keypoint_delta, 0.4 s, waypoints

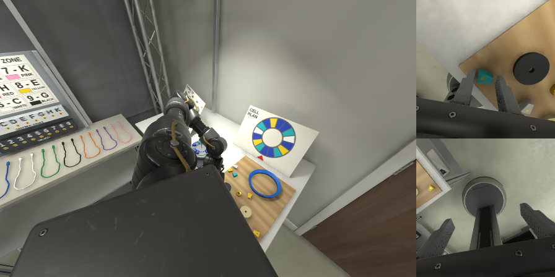R 268 388 -67, 0 100 0, 39 0 -92, 110. L 22 684 381, 0 100 0, 99 0 -13, 34. Base. Head 67 41. Camera 720, 0 66 75, 100 0 0

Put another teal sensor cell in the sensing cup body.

R500500500 L500508499483500504517500500 B500500500
